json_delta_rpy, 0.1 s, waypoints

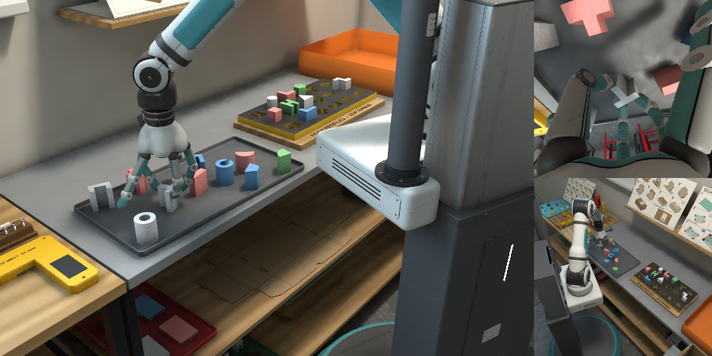R 323 478 833, 0 0 -100, -76 -65 0, 40, tips 0 -28 147, 112 -36 130, 16 23 147, -17 23 146, -112 -36 130. Base. Camera -677 764 1410, 78 -41 -48, -47 -88 -2

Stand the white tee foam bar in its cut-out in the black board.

{"arm": {"position": {"x": -0.3, "y": 0.0, "z": 5.4}, "rotation": {"roll": 0.0, "pitch": 0.0, "yaw": -0.3}, "grip": 0.16, "thumb": {"thumb_x": 0.0, "thumb_y": 3.7, "thumb_z": -0.9}, "index": {"index_x": -4.4, "index_y": 1.4, "index_z": 3.9}, "middle": {"middle_x": -1.3, "middle_y": -1.7, "middle_z": -0.3}, "ring": {"ring_x": -0.1, "ring_y": -0.6, "ring_z": 0.0}, "little": {"little_x": 3.8, "little_y": 1.2, "little_z": 3.3}}, "base": {"forward": 0.4, "left": 0.0, "turn_left": 0.0}}
